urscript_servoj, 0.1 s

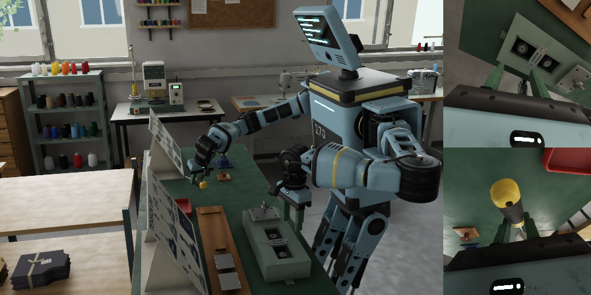R joints 75 20 -75 69 -137 95 116, 580 -212 918, 20 -37 -91, 94 35 7, 28. L joints 91 75 -86 124 87 -88 -116, 345 353 1019, -1 -1 -100, 26 -96 0, 54. Torso joints 512. Base. Camera 711 1286 1619, -15 -93 -34, -99 17 -2
servoj([1.3054, 0.3489, -1.3010, 1.2038, -2.3906, 1.6657, 2.0245]) # right
rq_move(190) # right
servoj([1.5819, 1.3093, -1.4991, 2.1639, 1.5136, -1.5362, -2.0194]) # left
rq_move(131) # left
set_torso([0.512])
set_base([0.000, 0.000, 0.0000])

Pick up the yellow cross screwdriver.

servoj([1.2677, 0.3948, -1.1702, 1.3762, -2.2849, 1.7037, 2.1844]) # right
rq_move(216) # right
servoj([1.6349, 1.1884, -1.4502, 2.1527, 1.5687, -1.6243, -1.7841]) # left
